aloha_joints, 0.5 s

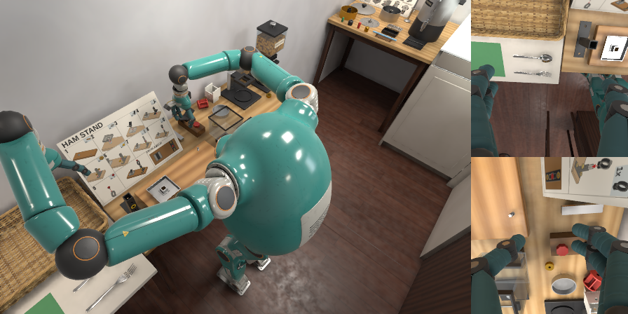R joints 93 40 -69 94 88 -91 75, 466 -43 161, 0 1 -100, 100 -2 0, 57, tips 0 -39 146, 12 35 147, -12 35 147. L joints -31 109 67 93 -69 110 -75, 332 494 380, 0 -1 -100, 0 -100 1, 126, tips 0 75 145, 12 -74 147, -12 -74 147. Torso joints 469. Base. Camera -272 512 1059, 38 -49 -79, -75 -66 4
[-0.539, 1.894, 1.163, 1.628, -1.205, 1.928, -1.300, 1.00, 0.000, 0.075, 0.145, 0.012, -0.074, 0.147, -0.012, -0.074, 0.147, 1.616, 0.692, -1.208, 1.646, 1.538, -1.589, 1.302, 0.46, 0.000, -0.039, 0.146, 0.012, 0.035, 0.147, -0.012, 0.035, 0.147, 0.469, 0.000, 0.000, 0.000]

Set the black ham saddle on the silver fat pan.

[-0.535, 1.892, 1.167, 1.627, -1.206, 1.933, -1.300, 1.00, 0.000, 0.075, 0.145, 0.012, -0.074, 0.147, -0.012, -0.074, 0.147, 1.603, 0.706, -1.228, 1.293, 1.525, -1.547, 0.933, 0.45, 0.000, -0.037, 0.146, 0.012, 0.036, 0.147, -0.012, 0.036, 0.147, 0.468, 0.000, 0.000, 0.000]
